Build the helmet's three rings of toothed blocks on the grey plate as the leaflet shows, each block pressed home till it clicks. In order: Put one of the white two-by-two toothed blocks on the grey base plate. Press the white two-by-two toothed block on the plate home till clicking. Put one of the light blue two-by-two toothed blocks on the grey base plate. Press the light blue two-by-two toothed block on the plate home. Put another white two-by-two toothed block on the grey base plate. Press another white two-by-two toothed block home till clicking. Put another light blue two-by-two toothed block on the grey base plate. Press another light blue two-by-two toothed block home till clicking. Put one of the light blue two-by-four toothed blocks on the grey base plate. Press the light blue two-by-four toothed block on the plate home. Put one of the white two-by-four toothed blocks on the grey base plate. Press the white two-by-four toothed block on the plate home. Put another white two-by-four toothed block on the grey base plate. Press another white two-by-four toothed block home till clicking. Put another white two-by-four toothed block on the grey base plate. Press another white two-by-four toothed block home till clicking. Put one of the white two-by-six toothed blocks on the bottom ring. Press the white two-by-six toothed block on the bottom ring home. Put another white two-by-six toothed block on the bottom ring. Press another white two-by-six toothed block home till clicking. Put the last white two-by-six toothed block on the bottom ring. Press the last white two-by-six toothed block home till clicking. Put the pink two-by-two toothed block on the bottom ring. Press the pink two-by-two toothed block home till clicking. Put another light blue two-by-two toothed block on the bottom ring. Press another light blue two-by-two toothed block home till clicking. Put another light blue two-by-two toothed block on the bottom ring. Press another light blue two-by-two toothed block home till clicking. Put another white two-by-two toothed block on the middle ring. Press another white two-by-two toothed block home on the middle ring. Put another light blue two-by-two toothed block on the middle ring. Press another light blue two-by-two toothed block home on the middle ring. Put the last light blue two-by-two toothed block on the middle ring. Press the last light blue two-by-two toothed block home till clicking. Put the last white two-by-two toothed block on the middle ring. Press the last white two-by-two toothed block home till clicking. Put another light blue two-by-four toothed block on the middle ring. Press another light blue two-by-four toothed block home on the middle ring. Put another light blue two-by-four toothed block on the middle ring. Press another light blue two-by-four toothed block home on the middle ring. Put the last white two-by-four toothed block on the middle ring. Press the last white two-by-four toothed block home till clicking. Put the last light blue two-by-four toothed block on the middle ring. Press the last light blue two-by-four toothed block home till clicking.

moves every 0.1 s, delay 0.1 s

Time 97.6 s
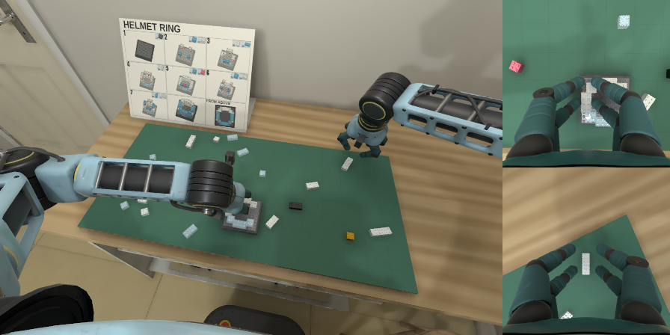C553 R574618356522593530580500440027t519478631i519521631m481522631r481478631e603550277 L487627318506593537598501481013t519517631i519487631m481483631r481517631e407577300 E510553

Lm500496500r500504500
Lt500501500
hold
L500498499t500499500i500501500
L500496499i500501500
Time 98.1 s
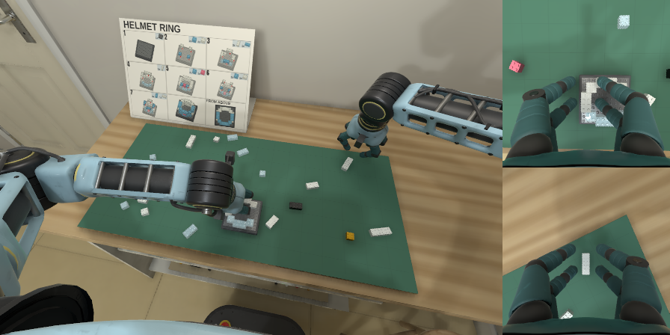C553 R574618356522593530580500440027t519478631i519521631m481522631r481478631e603550277 L487627318506593537598501481029t519523631i519478631m481478631r481522631e407577300 E510553

L499493499
L497490500
L492490501
L486493501500500499500
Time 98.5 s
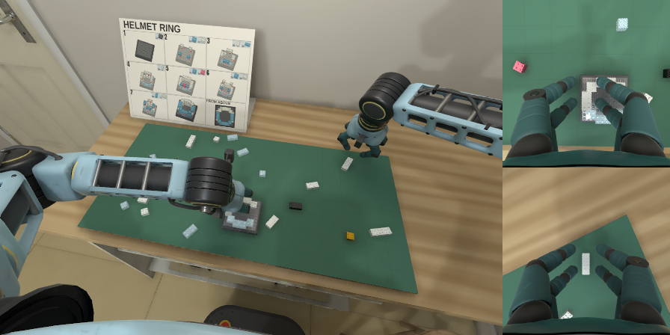C553 R574618356522593530580500440027t519478631i519521631m481522631r481478631e603550277 L487625318506593537598501481027t519522631i519478631m481478631r481522631e407577300 E510553

L483497502
L486501501
L491504500
L496506500
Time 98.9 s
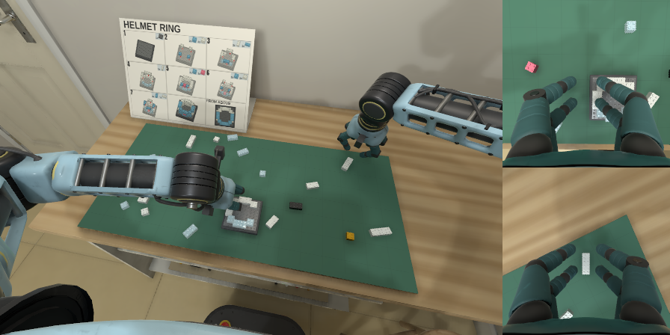C553 R574618356522593530580500440027t519478631i519521631m481522631r481478631e603550277 L482624319507593537598500481027t519522631i519478631m481478631r481522631e402574298 E510553

L499509500
L501514500
L501517500
hold
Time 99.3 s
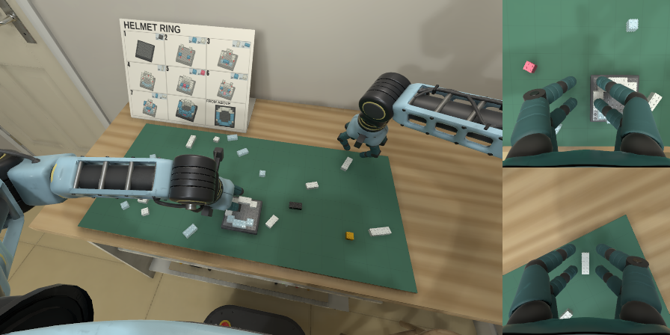C553 R574618356522593530580500440027t519478631i519521631m481522631r481478631e603550278 L482626320508592537598499481027t519522631i519478631m481478631r481519629e401575298 E510553

L498514501r500504504
Lr500506505
Lr500508506
Lr500509507
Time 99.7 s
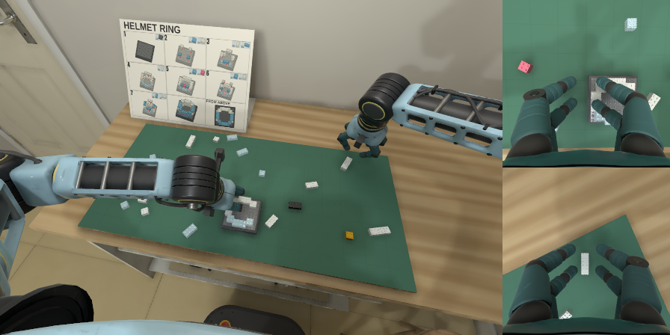C553 R574619357522593530580501440027t519478631i519521631m481522631r481478631e602550278 L482626320509593536598498481027t519522631i519478631m481478631r481516627e401575298 E510553

L496511500r500511508
L496503500r500512508
L499494500501501502500r500513508
L513487497501508502500r500514506
L533482492502516501500r500513504
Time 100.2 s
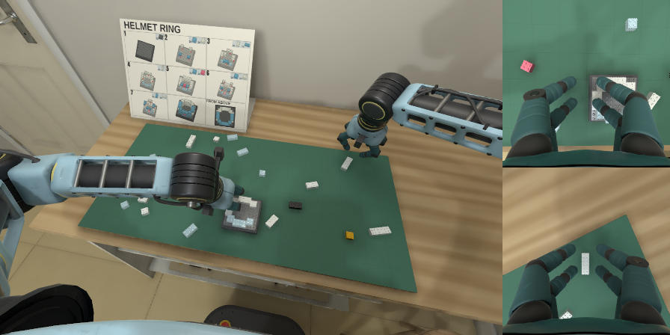C553 R574618356522593530580500440027t519478631i519521631m481522631r481478631e603550278 L482625320509593536598498481027t519522631i519478631m481478631r481518631e401575298 E510553

L555485485502526501500r500506501
L568493481501532501500r500496497
L567504480501533500500r500493496
L559511483500529500500
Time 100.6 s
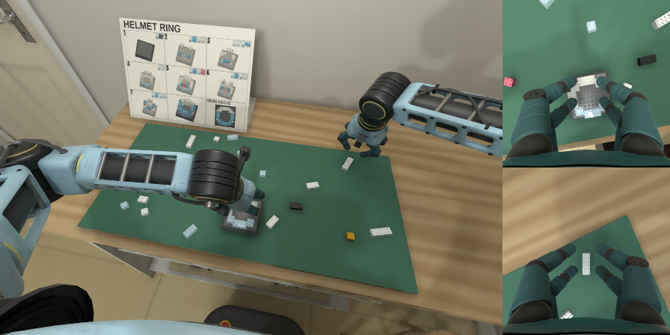C553 R574618356522593530580500440027t519478631i519521631m481522631r481478631e603549277 L497621315516593534591500457027t519522631i519478631m481478631r481528634e413576304 E510553

L542515487500521499500r500497498
L526515491500514499500
L512512495
L505508497
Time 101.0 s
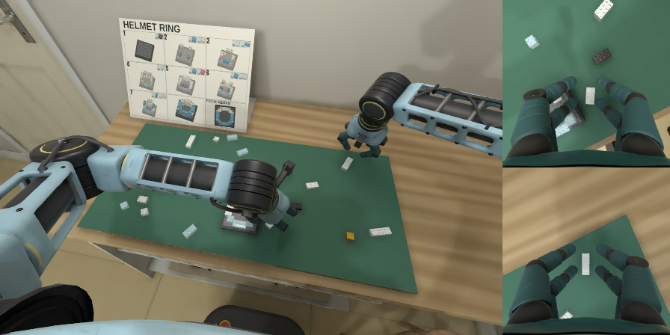C553 R574618356522593530580500440027t519478631i519521631m481522631r481478631e603549277 L513625311524593528575501434027t519522631i519479631m481478631r481522631e425579308 E510553

L501505499
hold
hold
hold
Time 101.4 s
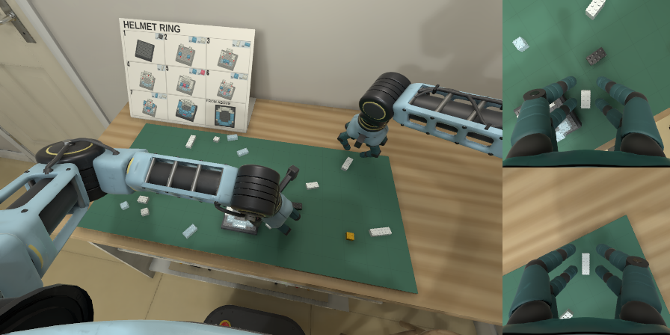C553 R574618356522593530580500440027t519478631i519521631m481522631r481478631e603549277 L515627310525593528574500432027t519522631i519479631m481478631r481522631e426580307 E510553

hold
L499506499t500495500i500505500m500505500r500495500
L499512500500501500500
L499512500t500495500i500505500m500505500
L500508500t500495500i500505500m500505500r500495500
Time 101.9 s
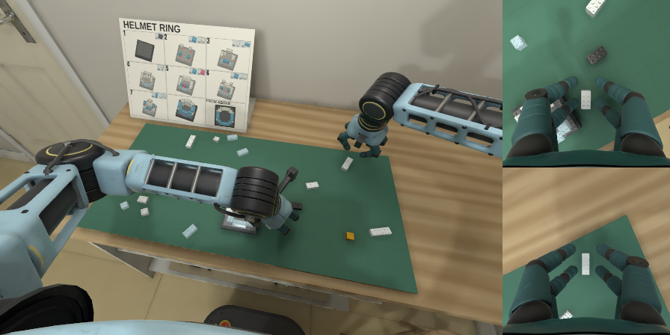C553 R574618356522593530580500440027t519478631i519521631m481522631r481478631e603549277 L515629310525593527573500432020t519518631i519482631m481481631r481519631e425580307 E510553

Lt500495500i500505500m500505500r500495500
Lt500495500i500505500m500505500
Lt500495500i500505500m500501500r500501500
Lt500495500i500505500r500501500
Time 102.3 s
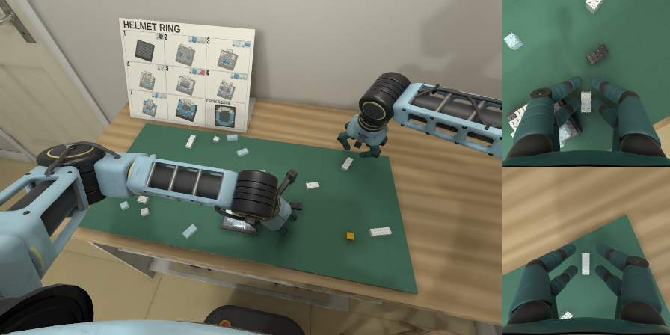C553 R574618356522593530580500440027t519478631i519521631m481522631r481478631e603550277 L515631311526593527573500432009t519512631i519487631m481485631r481515631e425581307 E510553

Lt500495500i500505500
Lt500495500i500505500
Lt500499499i500502499m500503499r500497499
Lt500497498i500506497m500508497r500492497
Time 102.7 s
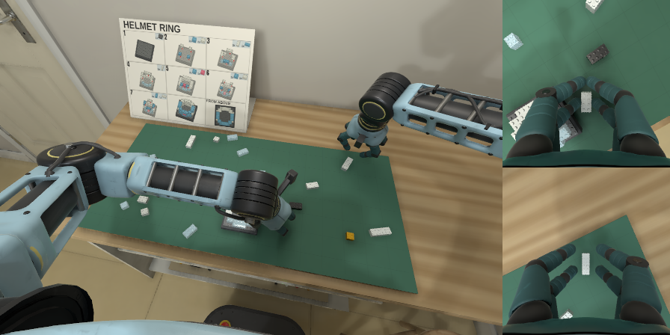C553 R574618356522593530580500440027t519478631i519521631m481522631r481478631e603550277 L515631311525593527573500432000t519506632i519492632m481485631r481516631e425581307 E510553

Lt500494496i500510494m500513495r500488495
Lt500493496i500512494m500514494r500487495
Lt500499500i500503499m500505499r500496499
Lt500499500i500502499
L499498499t500499500
L499495499m500505498
L499491500500499500500t500498499
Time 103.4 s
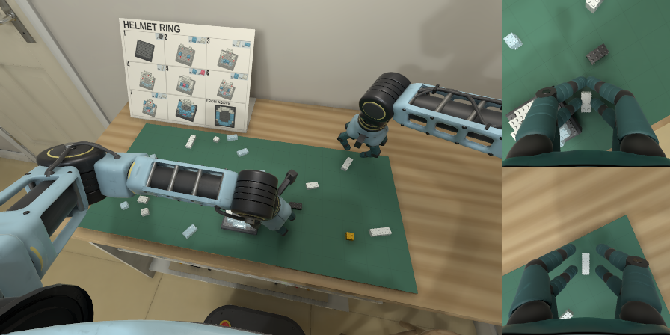C553 R574618356522593530580500440027t519478631i519521631m481522631r481478631e603549277 L515631310526593527573500432000t519507631i519493630m481486631r481514631e425581307 E510553

L497486500501497499500
L494483501502492499500
L488482503503485498500
L482483505504477498500
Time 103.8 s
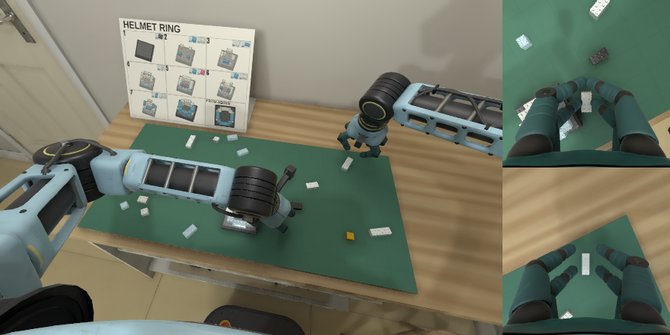C553 R574618356522593530580500440027t519478631i519521631m481522631r481478631e603550277 L514626311525592530576500435000t519506630i519493630m481486631r481515631e425580307 E510553

L478485506505471497500
L477488506505470497500
L479491505505472498500e500498501
L483496503504477499500e501494503
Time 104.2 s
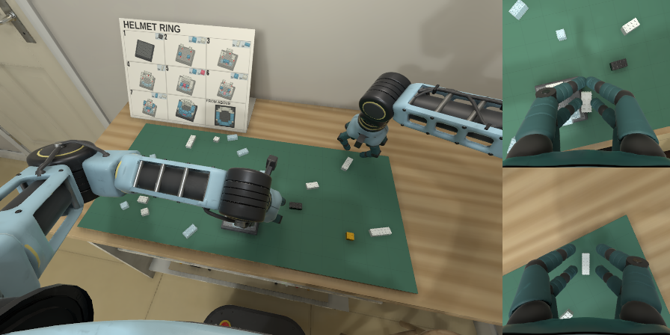C553 R574618356522593530580500440027t519478631i519521631m481522631r481478631e603550277 L507621313517590541593499462000t519506630i519493630m481486631r481515631e423580307 E510553

L488502502503484500500e502493504
L493505501502490500500e502495503
L496506500
L498504500
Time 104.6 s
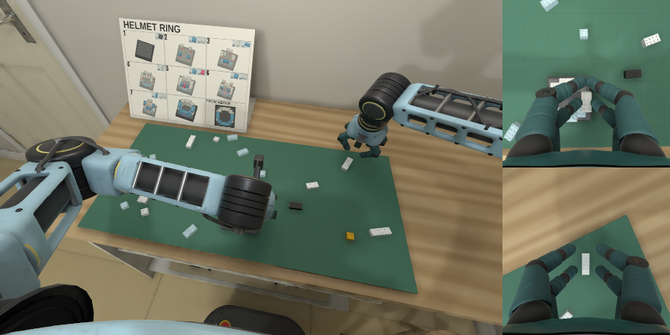C553 R574618356522593530580500440027t519478631i519521631m481522631r481478631e603550277 L503622314510588546598500480000t519506630i519493630m481486631r481515631e423578307 E510553

hold
hold
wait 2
L499501499500500498500
L499502500499501496500
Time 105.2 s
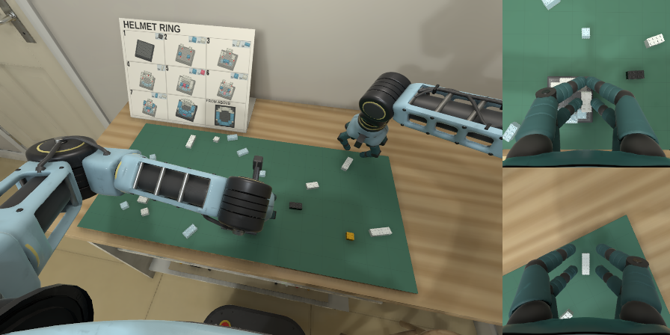C553 R574618356522593530580500440027t519478631i519521631m481522631r481478631e603549277 L502623315509588546598500481000t519506630i519493630m481486631r481515631e423578307 E510553

hold
L499503500
L499503499
L499503498
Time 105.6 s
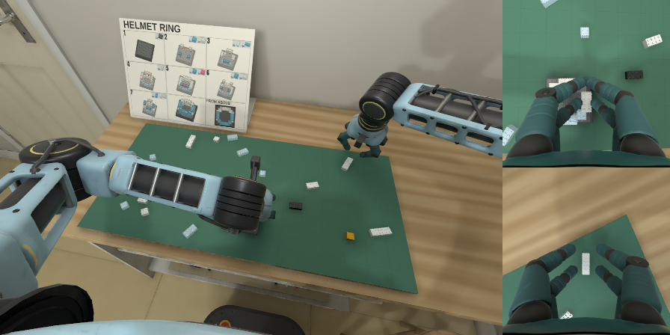C553 R574618356522593530580500440027t519478631i519521631m481522631r481478631e603549277 L502624315513588545598496480000t519506630i519493630m481486631r481515631e421578307 E510553

L499502498499500500500
L499501498498500500500
L499502499495500501500
L500502501492500502500
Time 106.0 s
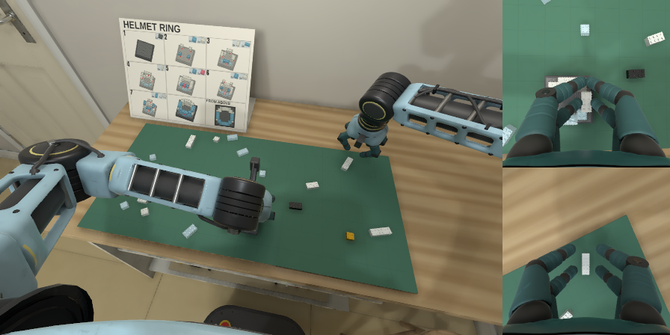C553 R574618356522593530580500440027t519478631i519521631m481522631r481478631e603549277 L502625314513589544598496480000t519506630i519493630m481486631r481515631e421578306 E510553

L500504501492500502500
L500504501494500501500
L500504500
L500504500
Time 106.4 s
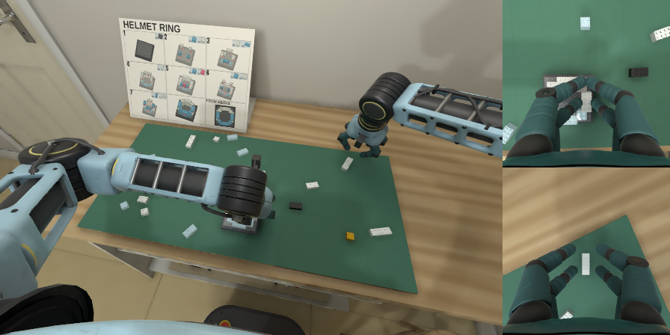C553 R574618356522593530580500440027t519478631i519521631m481522631r481478631e603549277 L502626315511592537598496480000t519506630i519493630m481487631r481515631e421578306 E510553

hold
hold
hold
hold
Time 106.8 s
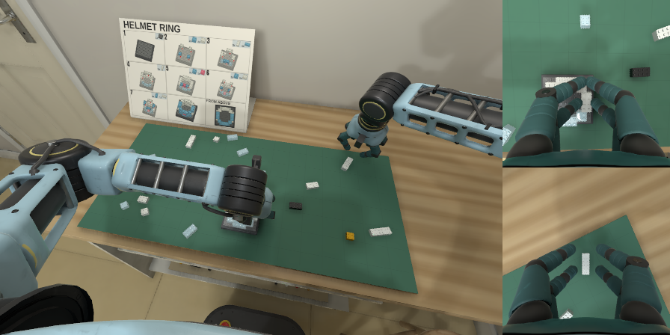C553 R574618356522593530580500440027t519478631i519521631m481522631r481478631e603549277 L502627315511593536598496480000t519506630i519493630m481487631r481515631e421579306 E510553

hold
Lt500500499i500502499m500504499r500496499
Lt500506500i500495500m500499499r500501499
Lt500513501i500488501m500494500r500505500
Lt500514501i500486501m500492500r500507500
hold
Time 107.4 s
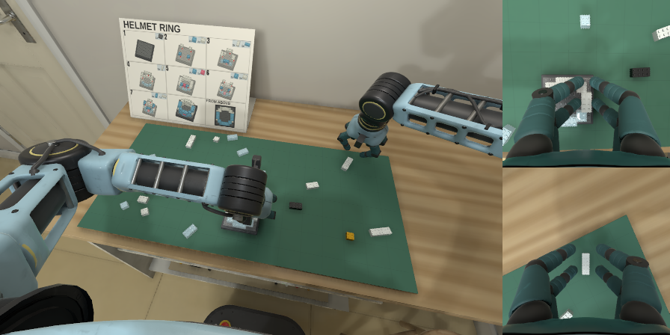C553 R574618356522593530580500440027t519478631i519521631m481522631r481478631e603549277 L502627315511593536598496480012t519515631i519487631m481484631r481517631e421579306 E510553

hold
hold
hold
L499498499
L499496499
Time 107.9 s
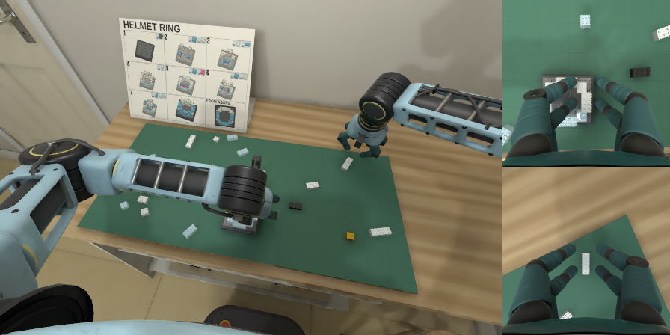C553 R574618356522593530580500440027t519478631i519521631m481522631r481478631e603549277 L502627315511593536598496480027t519522631i519479631m481478631r481522631e421579306 E510553

L500492499
L502489498
L507490497500500501500
L515493496500500503500
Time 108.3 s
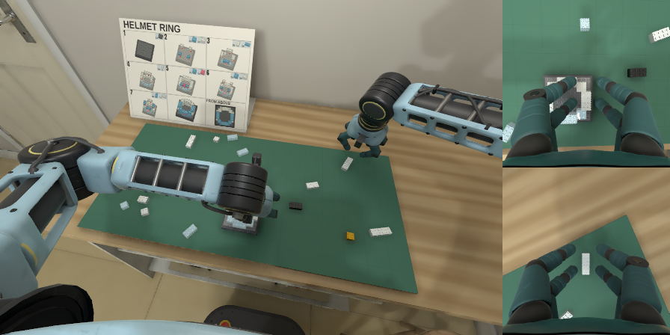C553 R574618356522593530580500440027t519478631i519521631m481522631r481478631e603549277 L503624315511593536598496480027t519522631i519479631m481478631r481522631e421578307 E510553

L517497496501499503500
L515500497501499503500
L509503497
L504506498
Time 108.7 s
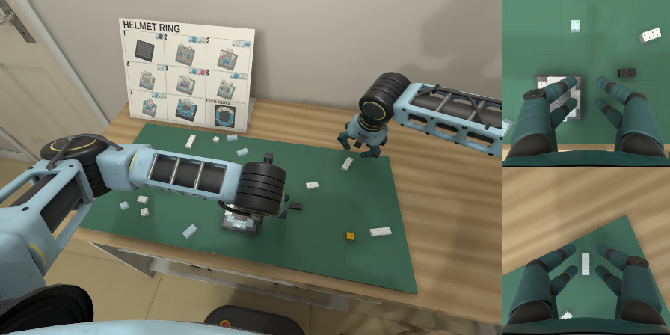C553 R574618356522593530580500440027t519478631i519521631m481522631r481478631e603549277 L507624314507593537598500481027t519522631i519479631m481478631r481522631e428578309 E510553

L500510499
L498514501
L498516501
L498515501
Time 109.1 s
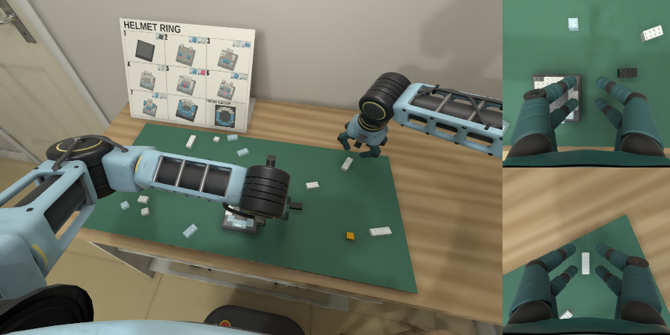C553 R574618356522593530580500440027t519478631i519521631m481522631r481478631e603550278 L508625314507592537598501481027t519522631i519479631m481480629r481522631e430579309 E510553

Lm500497504
hold
Lm500495506
Lm500494507
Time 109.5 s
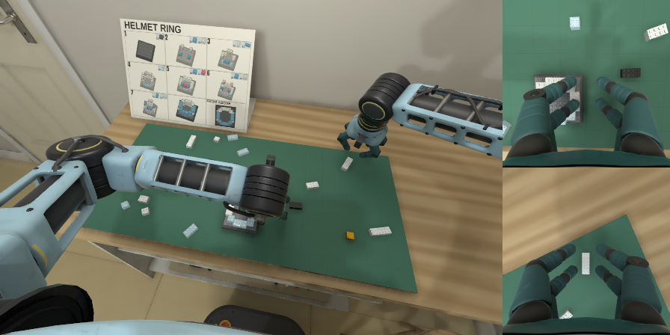C553 R574618356522593530580500440027t519478631i519521631m481522631r481478631e603550278 L508626315505593537598502481027t519522631i519479631m481482627r481522631e430579309 E510553

L501510500m500493507
R500499500 L501503500m500492507
L499494502m500491507
R500500500 L491482511m500490506
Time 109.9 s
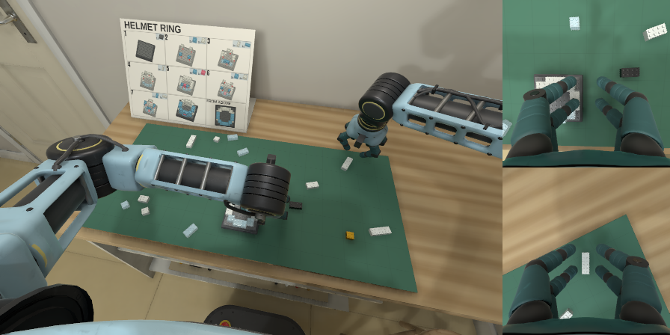C553 R574618356522593530580500440027t519478631i519521631m481522631r481478631e603550278 L508625315505593536598502481027t519522631i519479631m481482630r481522631e430579310 E510553

R499502500 L481472523501500498500
R498503499 L467469537m500494501
R498505498 L456473547m500502497
R499506498 L450480555m500505496
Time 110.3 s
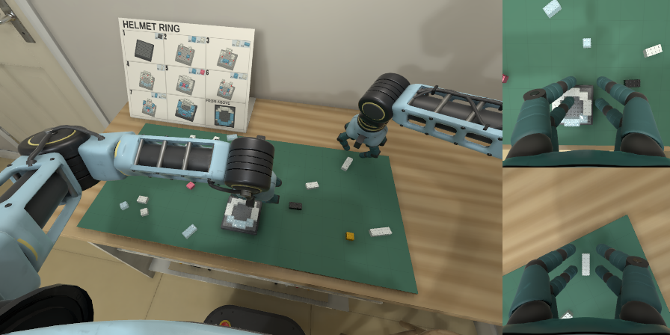C553 R573619356522593530580500440027t519478631i519521631m481522631r481478631e603550277 L501617322507593537598500481027t519522631i519479631m481473635r481522631e423574309 E510553

R500507499 L448485559
R500507499 L448489561500501500500
R500507499 L447491561
R499507499 L447494561
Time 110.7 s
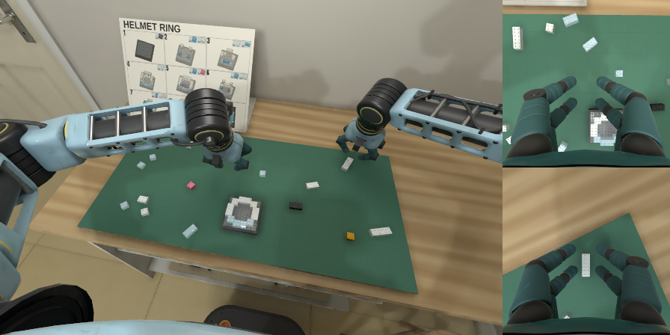C553 R574622356522593530580500440027t519478631i519521631m481522631r481478631e603551277 L484612343507593536598500480027t519522631i519479631m481478631r481522631e408568304 E510553

R499507499 L447496560
R500507499e499508500 L447499560
R500507499e500509499 L448503559
R501506499 L453507553
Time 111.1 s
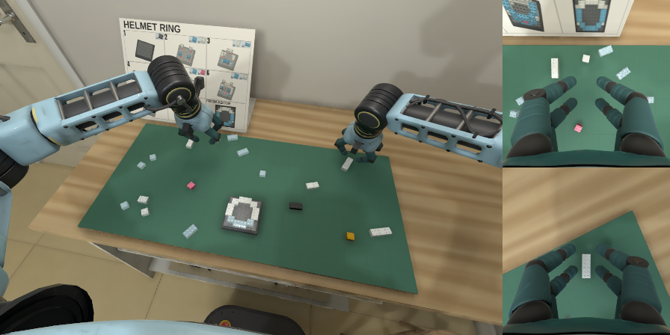C553 R574624356522593530580500440027t519478631i519521631m481522631r481478631e603553277 L467612364508593536598500480027t519522631i519479631m481478631r481522631e400565300 E510553

R500506499 L460511545502500500500
R500504499 L472514531
R500503499 L483516518
R500503498 L493513508
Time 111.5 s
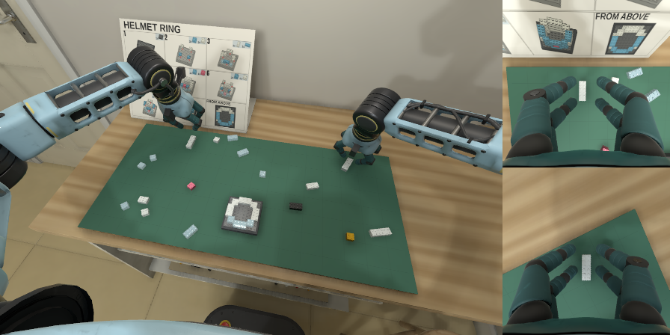C553 R574626356522593530580500440027t519478631i519521631m481522631r481478631e603555277 L454615379508593536598499479027t519522631i519479631m481478631r481522631e400564299 E510553

R500503498 L498509502
hold
R500501499
hold
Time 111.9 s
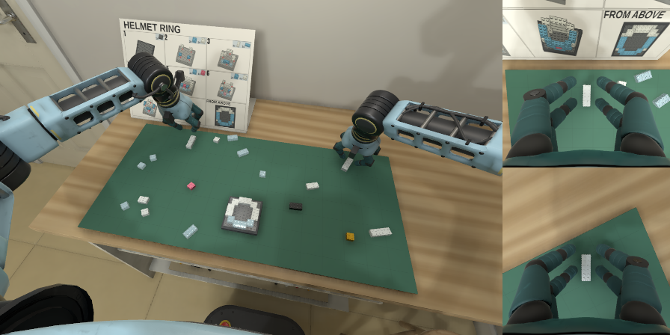C553 R573627356522593530580500440027t519478631i519521631m481522631r481478631e602555277 L452619380508593537598500480027t519522631i519479631m481478631r481522631e400566299 E510553

hold
L501500499
R501501499t500506500i500494500m500496500r500505500
R500506499e498511501
R500512498500501500500t500506500i500494500m500496500r500505500e498517500
R500512498t500506500i500494500m500496500r500505500e497517501
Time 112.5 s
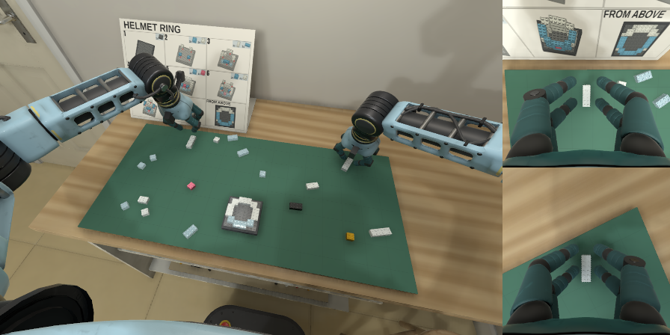C553 R573628356522593530580500440018t519483631i519517631m481519631r481482631e602556277 L453619380508593537598500480027t519522631i519479631m481478631r481522631e400566300 E510553

R500508499t500506500i500494500m500496500r500505500
Rt500506500i500494500m500496500r500505500
Rt500506499i500494499m500496500r500502500
Rt500506500i500494500m500501500r500499500
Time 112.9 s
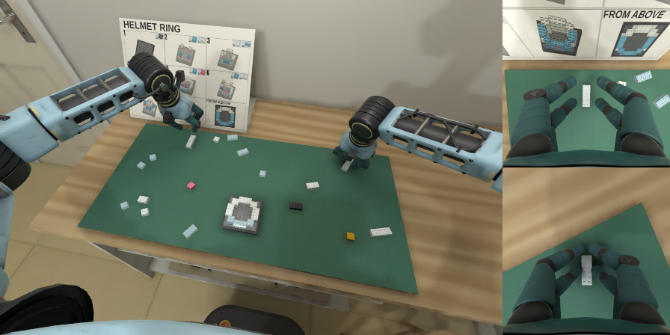C553 R573631356522593530580500440004t519490631i519510631m481515631r481486631e602560277 L453618380508593537598500480027t519522631i519479631m481478631r481522631e400566300 E510553

Rt500503500i500496500m500499500r500501500
Rt500502499i500496498m500495498r500507498
Rt500505497i500491495m500489496r500512496
Rt500507496i500489494m500487495r500514494
Rt500501499i500498499m500496499r500505498
Ri500498499r500505498
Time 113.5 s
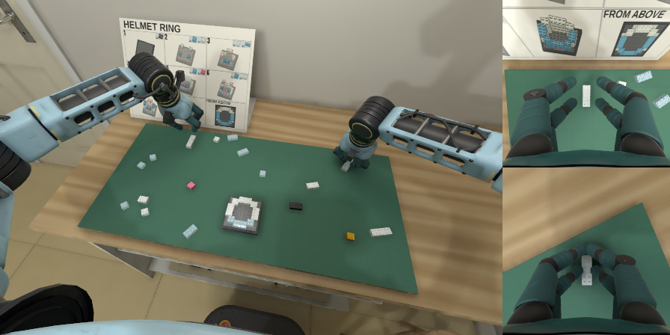C553 R573631356522593530580500440000t519493630i519506630m481514631r481487631e602560277 L453618380508593537598500480027t519522631i519479631m481478631r481522631e400566300 E510553

Rt500500499i500498499
R501499499
R501495499t500502499
R499489498500498500500
R495482497500496500500
R485478493500489500500
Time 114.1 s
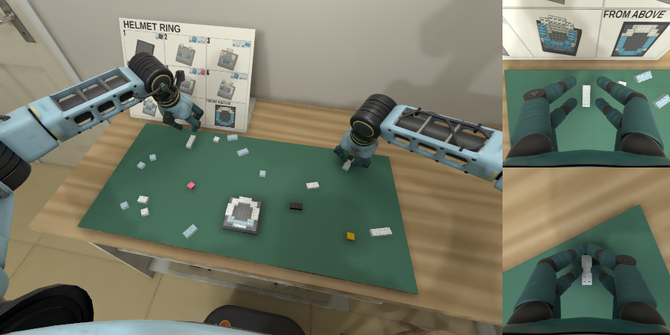C553 R573629356522593530580500440000t519493630i519506630m481515631r481487631e602559277 L453618380508593537598500480027t519522631i519479631m481478631r481522631e400566300 E510553

R472476489500480500500
R459478483500470500500
R448481479500463500500e503492498
R442485476500458500500e501491500
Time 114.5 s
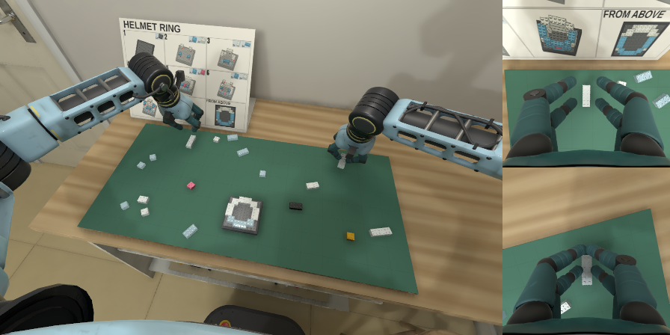C553 R563622352514593534592500462000t519493630i519506630m481515631r481487631e604557276 L453618380508593537598500480027t519522631i519479631m481478631r481522631e400566300 E510553

R439487475500456500500
R439490474500455501500
R438491473499455501500
R438493473499455501500
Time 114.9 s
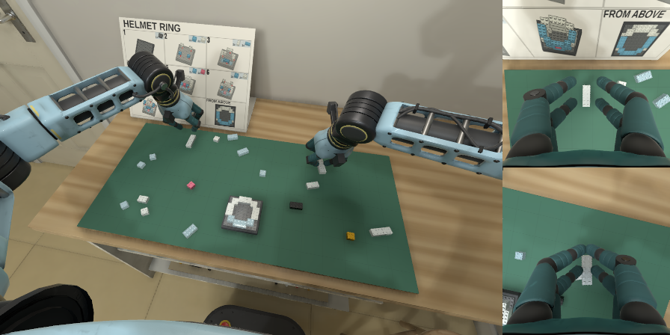C553 R543617344496593537599500511000t519493630i519506630m481515631r481487631e604554276 L453618380508593537598500480027t519522631i519479631m481478631r481522631e400565300 E510553

R438495472499455500500e484499513
R438497471500455501500e482499514
R439498471500455501500
R439501470500455501500
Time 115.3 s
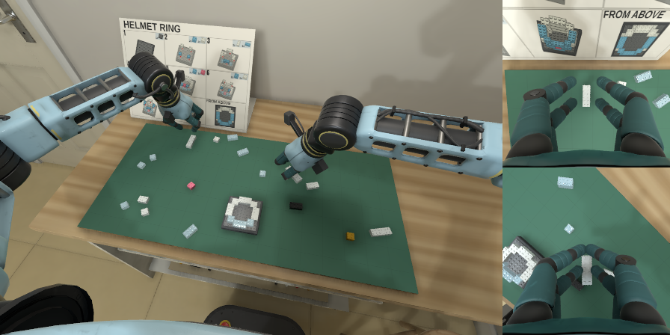C553 R522616335479593530581499559000t519493630i519506630m481515631r481487631e600554280 L453618380508593537598500480027t519522631i519479631m481478631r481522631e400566300 E510553

R440503470500455501500
R444506471500458501500
R450508474500462501500
R461512479500470500500
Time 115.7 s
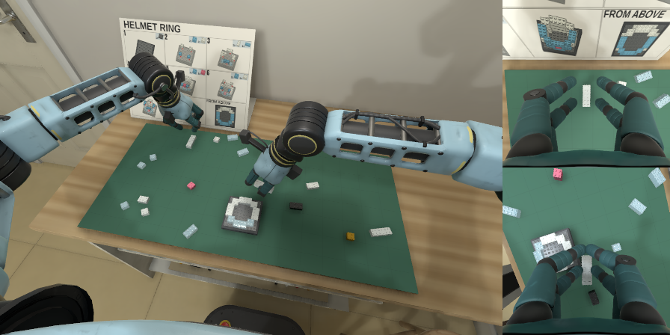C553 R502617326467593516542500591000t519493630i519506630m481515631r481487631e591556285 L453618380508593537598500480027t519522631i519479631m481478631r481522631e401566300 E510553

R473514485500479500500
R485514491500488500500e486505505
R494511495e493505502
R499506498e497501501
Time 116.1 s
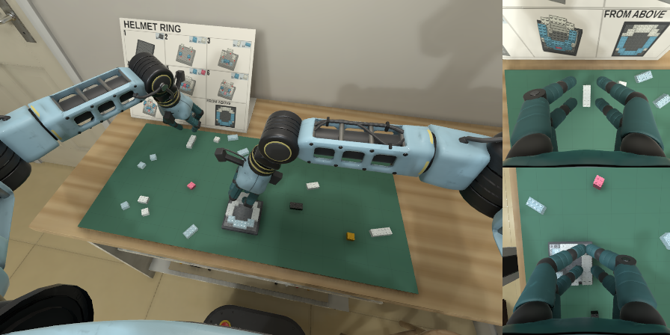C553 R493622321465593507519500598000t519493630i519506630m481515631r481487631e583559289 L453619380508593537598500480027t519522631i519479631m481478631r481522631e401566300 E510553

R500503498500500501500
hold
hold
hold
R501499499502501500500
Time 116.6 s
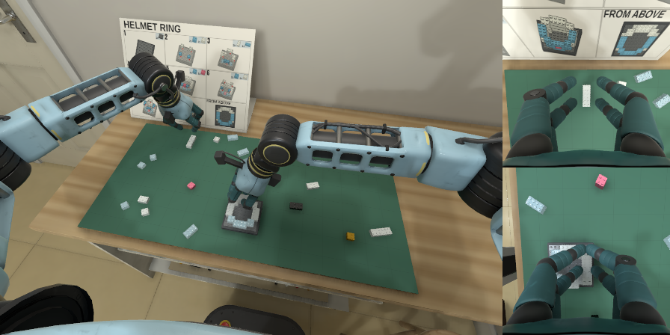C553 R492623321464593507518500598000t519493630i519506630m481515631r481487631e582560289 L453619380508593537598500480027t519522631i519479631m481478631r481522631e401566300 E510553

R500499499503501500500
R500501499
R500502499
R501503498
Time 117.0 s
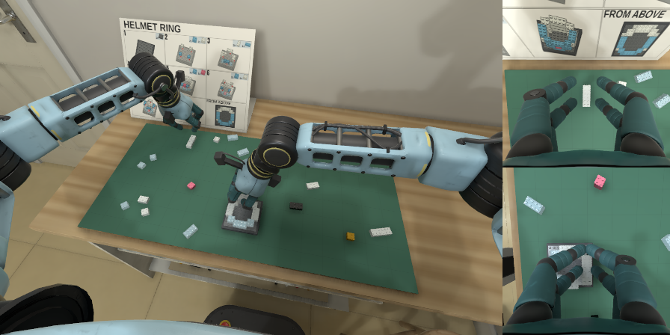C553 R492623321464593509519498598000t519493630i519506630m481515631r481487631e583559289 L453618380508593537598500480027t519522631i519479631m481478631r481522631e401566300 E510553

R501502499
hold
R501501499
hold
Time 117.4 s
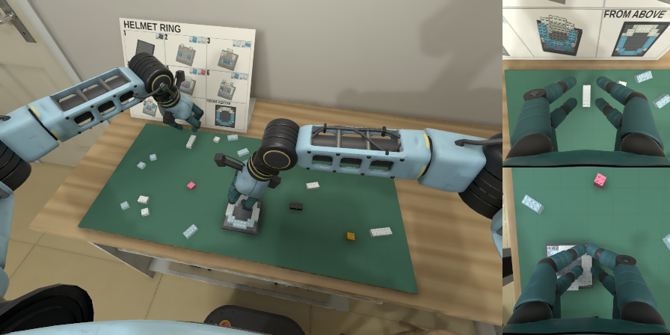C553 R492624321464593509519498598000t519493630i519506630m481515631r481487631e583560289 L453618380508593537598500480027t519522631i519479631m481478631r481522631e401566300 E510553

hold
hold
R500500499500501500500
hold
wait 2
